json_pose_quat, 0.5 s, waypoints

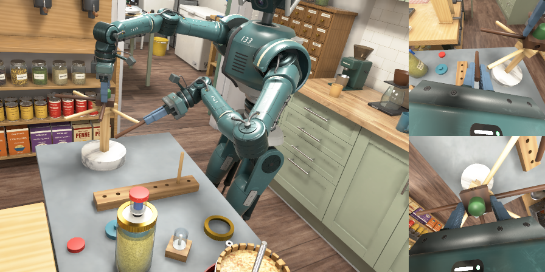R 582 14 1064, -1 0 -100, 15 99 -1, 59. L 456 170 1048, 85 11 -51, 1 -98 -18, 11. Base. Camera 637 1122 1518, -33 -82 -46, -94 29 16
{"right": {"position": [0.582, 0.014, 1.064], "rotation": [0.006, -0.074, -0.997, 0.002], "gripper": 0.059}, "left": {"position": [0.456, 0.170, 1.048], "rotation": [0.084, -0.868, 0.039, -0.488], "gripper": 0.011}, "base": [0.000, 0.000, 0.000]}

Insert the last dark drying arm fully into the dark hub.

{"right": {"position": [0.581, 0.014, 1.066], "rotation": [0.006, -0.074, -0.997, 0.003], "gripper": 0.049}, "left": {"position": [0.440, 0.116, 1.070], "rotation": [0.035, -0.773, 0.027, -0.633], "gripper": 0.000}}
